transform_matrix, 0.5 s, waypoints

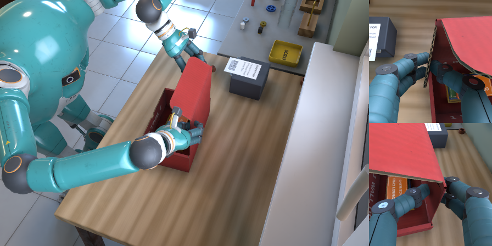R 632 -161 180, 15 84 -53, 99 -11 11, 0, tips 0 -8 143, 12 9 145, -12 9 145. L 581 42 186, 66 -3 -75, -6 -100 -1, 0, tips 0 6 145, 12 -8 146, -12 -10 147. Base. Camera 845 -774 1000, -22 59 -78, 93 36 0
right matrix: -0.030 0.988 0.151 0.632 0.538 -0.112 0.835 -0.161 0.842 0.106 -0.528 0.180; gripper: 0.000; thumb: 0.000 -0.008 0.143; index: 0.012 0.009 0.145; middle: -0.012 0.009 0.145
left matrix: 0.746 -0.060 0.663 0.581 -0.054 -0.998 -0.030 0.042 0.663 -0.014 -0.748 0.186; gripper: 0.000; thumb: 0.000 0.006 0.145; index: 0.012 -0.008 0.146; middle: -0.012 -0.010 0.147
base: 0.000 0.000 0.000

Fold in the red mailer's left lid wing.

right matrix: -0.026 0.988 0.151 0.632 0.541 -0.113 0.833 -0.161 0.840 0.103 -0.532 0.176; thumb: 0.000 0.014 0.130; index: 0.012 -0.011 0.134; middle: -0.012 -0.011 0.134
left matrix: 0.545 -0.495 0.677 0.568 -0.403 -0.862 -0.306 0.033 0.735 -0.106 -0.669 0.187; gripper: 0.013; thumb: 0.000 0.017 0.145; index: 0.012 -0.017 0.146; middle: -0.012 -0.020 0.147
base: 0.001 0.000 0.000
